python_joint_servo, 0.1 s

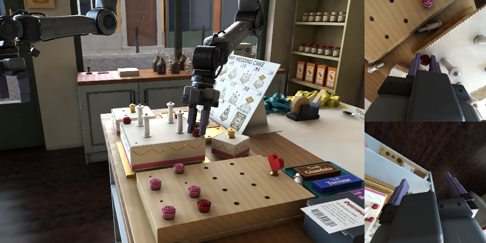R joints 14 3 11 78 -5 -93 -6, 508 -332 946, 0 0 -100, 0 -100 0, 94. L joints -25 0 -4 104 6 -63 -2, 336 231 874, 29 1 -96, 2 -100 0, 26. Torso joints 648. Base. Camera 1091 589 1182, -84 -45 -32, -47 88 0
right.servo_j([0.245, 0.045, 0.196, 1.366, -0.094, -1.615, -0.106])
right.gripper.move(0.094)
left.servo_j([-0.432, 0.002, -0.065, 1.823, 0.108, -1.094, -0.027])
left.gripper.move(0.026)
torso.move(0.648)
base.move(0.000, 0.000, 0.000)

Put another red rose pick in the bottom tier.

right.servo_j([0.244, 0.044, 0.196, 1.367, -0.094, -1.616, -0.107])
left.servo_j([-0.434, 0.002, -0.065, 1.822, 0.108, -1.094, -0.027])
left.gripper.move(0.040)
